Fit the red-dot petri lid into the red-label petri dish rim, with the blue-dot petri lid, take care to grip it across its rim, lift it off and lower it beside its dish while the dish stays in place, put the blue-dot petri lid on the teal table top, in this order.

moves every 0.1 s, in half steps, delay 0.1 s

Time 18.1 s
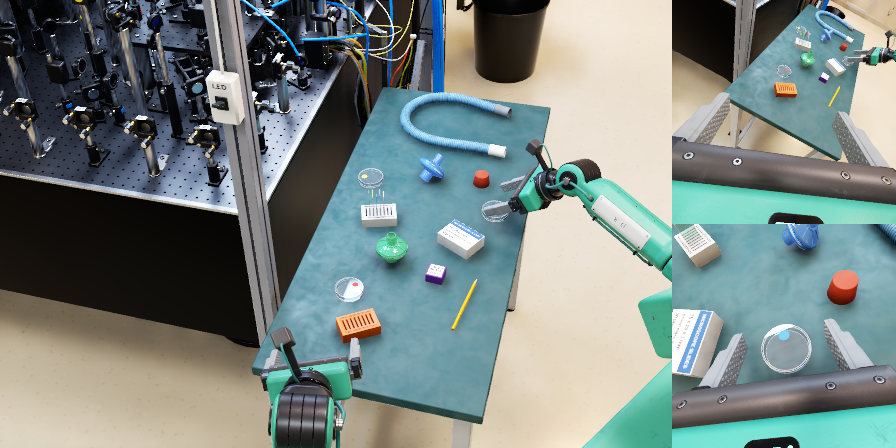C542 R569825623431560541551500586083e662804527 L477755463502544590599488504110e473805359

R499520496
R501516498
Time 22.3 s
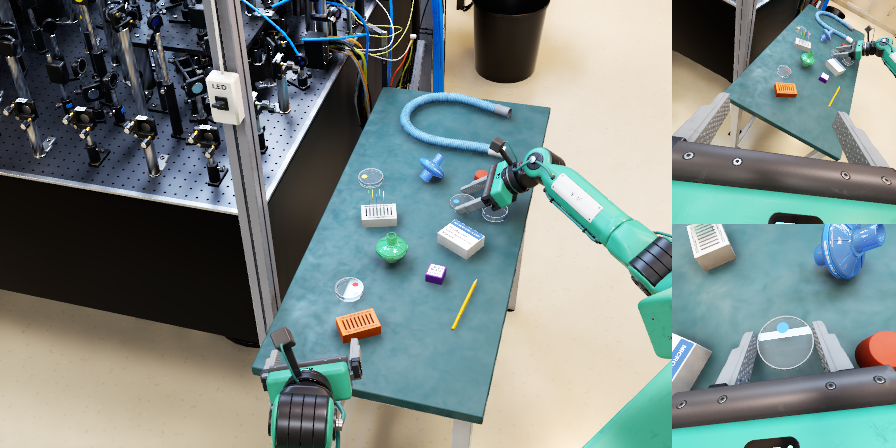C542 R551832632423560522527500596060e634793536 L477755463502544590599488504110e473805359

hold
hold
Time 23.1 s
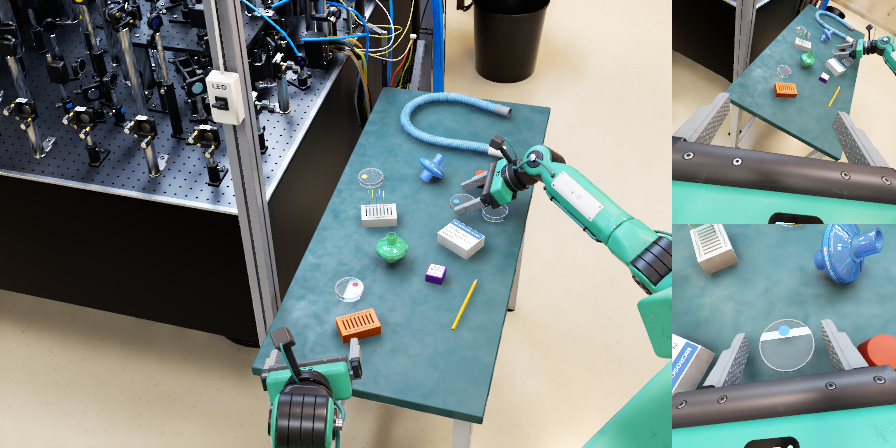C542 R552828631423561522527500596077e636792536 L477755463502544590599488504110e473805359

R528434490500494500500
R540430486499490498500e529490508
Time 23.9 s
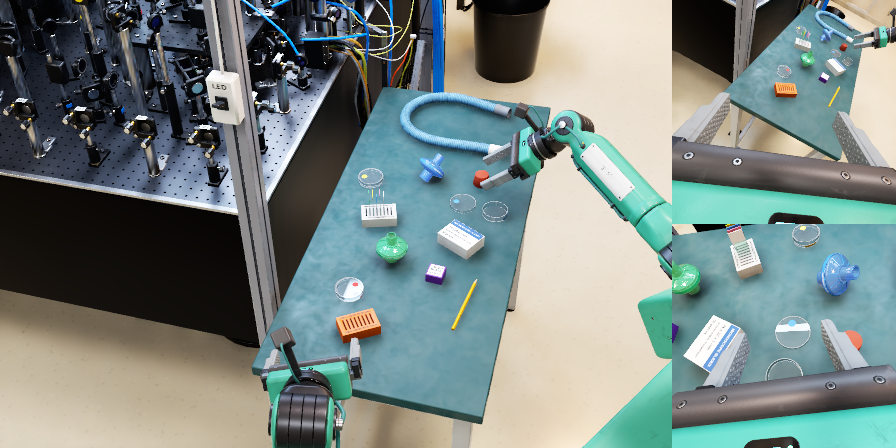C542 R563809627423562513517500599077e648789538 L477755463502544590599488504110e473805359

hold
R499498498
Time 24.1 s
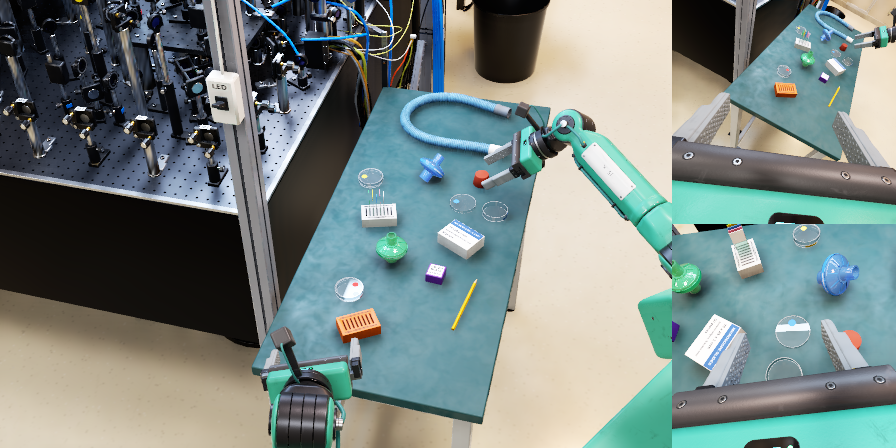C542 R563808627423562513517500599077e648789538 L477755463502544590599488504110e473805359

hold
hold
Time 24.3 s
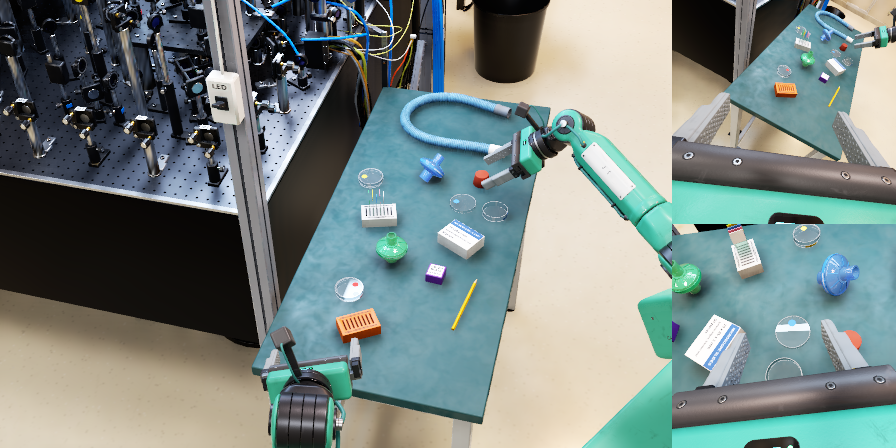C542 R563808627423562513517500599077e648789538 L477755463502544590599488504110e473805359

hold
hold
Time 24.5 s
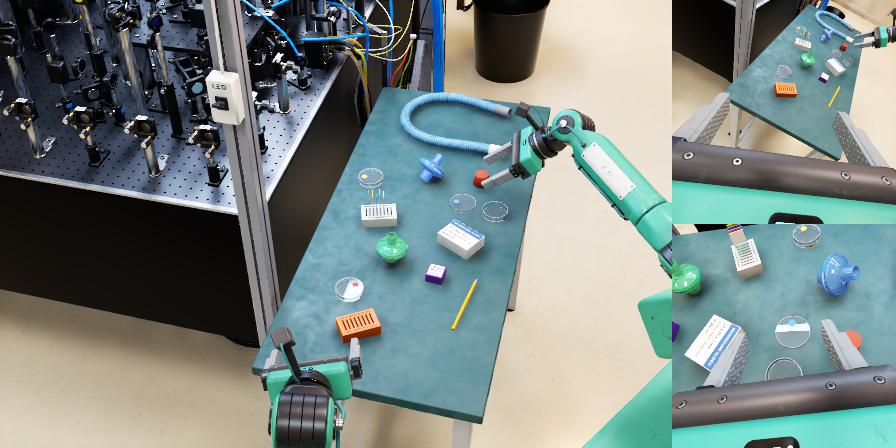C542 R563808627423562513517500599077e648789538 L477755463502544590599488504110e473805359

hold
hold
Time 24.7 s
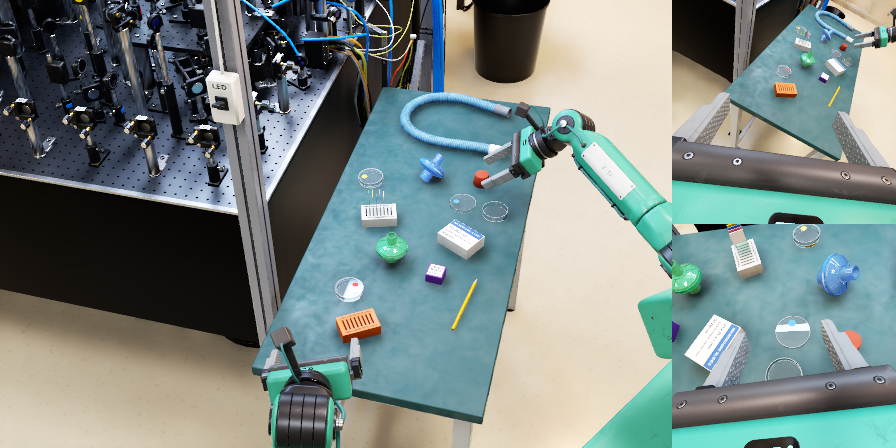C542 R563808627423562513517500599077e648789538 L477755463502544590599488504110e473805359

done
